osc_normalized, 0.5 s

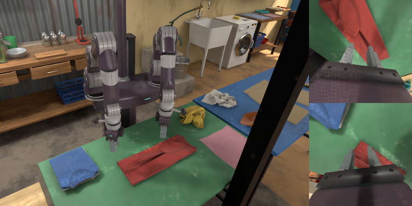R 327 -187 930, 0 1 -100, -82 57 0, 40. L 369 61 964, 1 0 -100, 82 -58 1, 40. Base. Camera 1100 -418 1709, -73 41 -55, 46 89 6

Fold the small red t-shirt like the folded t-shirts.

[0.032, 0.034, -0.046, -0.001, 0.002, -0.314, 0.15, 0.242, -0.289, -0.033, 0.002, 0.002, -0.313, 0.14, 0.000, 0.000, 0.000]
